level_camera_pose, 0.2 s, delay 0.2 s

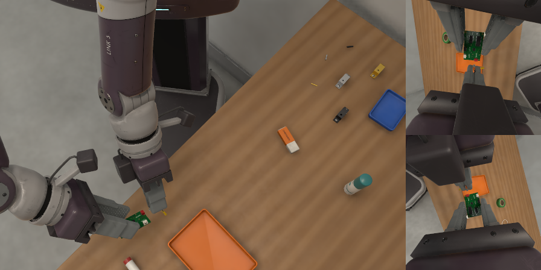R -138 651 82, 64 76 -11, 50 -52 -69, 34. L -89 671 117, 11 82 -56, -48 54 69, 5. Camera 1695, -1 94 34, 100 1 0
R465663270564576489550448431034 L478668279511582444452554569005

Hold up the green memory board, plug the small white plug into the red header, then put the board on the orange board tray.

R467664271565575489549447431024 L480669280513582444452554569000
